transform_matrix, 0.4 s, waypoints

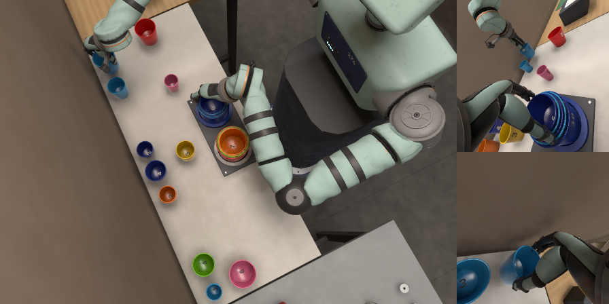R 671 -368 101, 0 0 -100, 62 -78 0, 59, tips 13 1 105, 17 73 105, 3 73 105. L 437 -98 103, 1 0 -100, -83 56 -1, 73, tips 12 5 105, 18 -80 107, 3 -81 105. Base. Camera 546 258 1050, -9 -20 -98, -90 44 -1
right matrix: 0.782 0.623 -0.004 0.671 0.623 -0.782 -0.004 -0.368 -0.005 0.000 -1.000 0.101; gripper: 0.059; thumb: 0.013 0.001 0.105; index: 0.017 0.073 0.105; middle: 0.003 0.073 0.105
left matrix: -0.564 -0.825 0.013 0.437 -0.825 0.565 0.004 -0.098 -0.011 -0.009 -1.000 0.103; gripper: 0.073; thumb: 0.012 0.005 0.105; index: 0.018 -0.080 0.107; middle: 0.003 -0.081 0.105
base: 0.000 0.000 0.000

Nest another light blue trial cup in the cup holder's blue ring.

right matrix: 0.561 0.828 -0.005 0.623 0.828 -0.561 -0.002 -0.315 -0.004 -0.003 -1.000 0.153; gripper: 0.044; thumb: 0.013 0.013 0.105; index: 0.017 0.066 0.105; middle: 0.003 0.069 0.104
left matrix: -0.564 -0.825 0.014 0.437 -0.825 0.564 0.004 -0.098 -0.011 -0.010 -1.000 0.118; gripper: 0.081; thumb: 0.012 0.012 0.103; index: 0.018 -0.090 0.104; middle: 0.003 -0.091 0.104
